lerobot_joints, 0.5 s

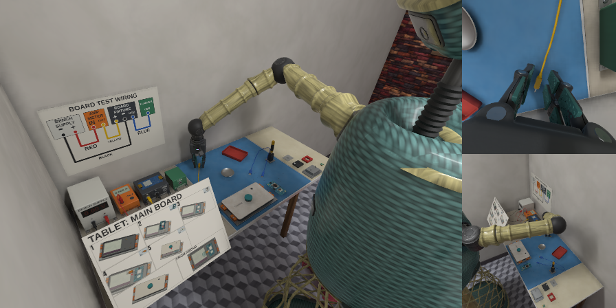R joints 102 59 48 98 87 60 -68, 715 -469 42, 2 -9 -100, 96 28 -1, 29. Torso joints 760. Base. Camera 327 486 853, 18 -79 -59, -97 -25 4
{"j1.pos": 102.4, "j2.pos": 59.3, "j3.pos": 47.8, "j4.pos": 97.9, "j5.pos": 86.9, "j6.pos": 60.3, "j7.pos": -67.8, "grip.pos": 26, "t1.pos": 760.3, "forward.pos": 0.0, "left.pos": 0.0, "turn_left.pos": 0.0}

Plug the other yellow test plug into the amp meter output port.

{"j1.pos": 101.4, "j2.pos": 58.6, "j3.pos": 47.7, "j4.pos": 97.2, "j5.pos": 86.8, "j6.pos": 59.3, "j7.pos": -67.6, "grip.pos": 26, "t1.pos": 760.3, "forward.pos": -0.1, "left.pos": 0.0, "turn_left.pos": 0.0}
